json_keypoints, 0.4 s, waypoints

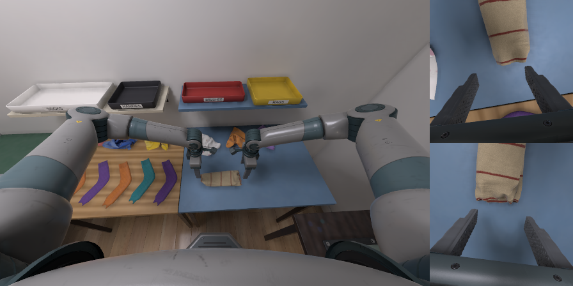R 507 -163 93, 0 0 -100, 100 1 0, 80. L 509 87 94, 0 0 -100, -100 0 0, 80. Base. Head 0 52. Camera 132 -1 807, 62 0 -79, 0 -100 0
{"right": {"points": [507.3, -162.4, 212.9, 457.1, -163.3, 92.9, 557.5, -162.3, 92.9]}, "left": {"points": [509.2, 87.0, 213.8, 459.4, 87.1, 93.8, 559.3, 86.9, 93.9]}, "base": [0.0, 0.0, 0.000], "head": [-0.001, 0.902]}

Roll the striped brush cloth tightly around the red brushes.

{"right": {"points": [511.1, -153.2, 201.7, 472.0, -154.0, 81.8, 550.2, -153.3, 81.7]}, "left": {"points": [513.5, 84.7, 196.5, 476.3, 84.8, 76.4, 551.0, 84.6, 76.6]}, "base": [0.1, 0.0, 0.000], "head": [-0.001, 0.901]}
